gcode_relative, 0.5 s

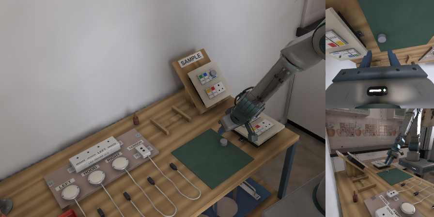R 478 98 76, 51 -3 -86, 6 100 0, 46. Base. Camera -208 698 886, 71 -35 -61, -51 -86 -9

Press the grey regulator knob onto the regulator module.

G91 G1 X0.3 Y9.5 Z-23.8 A-0.3 B-2.6 C7.2 S46.5
